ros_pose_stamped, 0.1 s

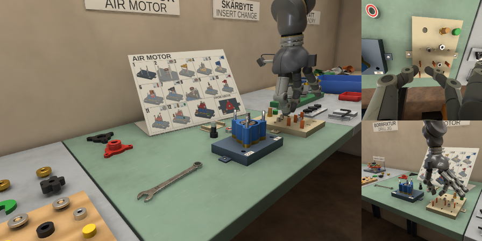R 487 -233 80, 0 -9 -100, 0 -100 9, 14, tips 0 -19 176, 30 125 157, 0 17 178, -30 124 157. Base. Camera 180 424 250, 76 -58 -28, -62 -78 -7
pose: {position: {x: 0.4866, y: -0.2325, z: 0.0801}, orientation: {x: 0.999, y: -0.002, z: -0.001, w: 0.045}}
gripper: {position: 0.0136}
thumb: {thumb_x: 0.0000, thumb_y: -0.0195, thumb_z: 0.1756}
index: {index_x: 0.0303, index_y: 0.1247, index_z: 0.1570}
middle: {middle_x: 0.0000, middle_y: 0.0174, middle_z: 0.1782}
ring: {ring_x: -0.0303, ring_y: 0.1244, ring_z: 0.1568}
base: {forward: 0.0000, left: 0.0000, turn_left: 0.000}

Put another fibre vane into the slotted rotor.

pose: {position: {x: 0.4867, y: -0.2327, z: 0.0710}, orientation: {x: 0.999, y: -0.006, z: -0.003, w: 0.049}}
gripper: {position: 0.0134}
thumb: {thumb_x: 0.0000, thumb_y: -0.0197, thumb_z: 0.1756}
index: {index_x: 0.0303, index_y: 0.1247, index_z: 0.1572}
middle: {middle_x: 0.0000, middle_y: 0.0167, middle_z: 0.1782}
ring: {ring_x: -0.0303, ring_y: 0.1244, ring_z: 0.1567}
